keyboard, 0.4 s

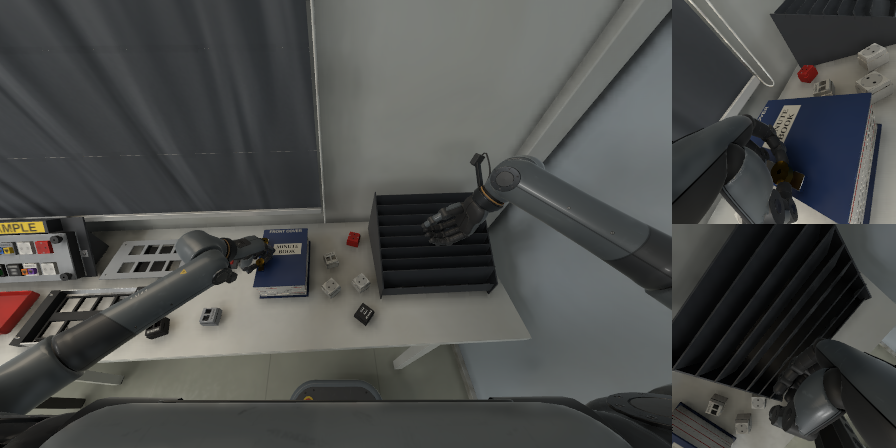R 249 469 374, -87 50 -3, 50 87 2, 13, tips 17 32 123, 25 62 125, 6 61 125, -14 62 121. L -236 622 353, 0 100 0, -59 0 -80, 9, tips 16 -28 107, 25 -62 109, 6 -45 64, -13 -42 57. Base. Head 0 50. Camera 722, 0 77 64, 100 0 0

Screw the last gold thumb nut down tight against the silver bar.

L> w2 x9 thumb -2 4 2 index 0 -5 3
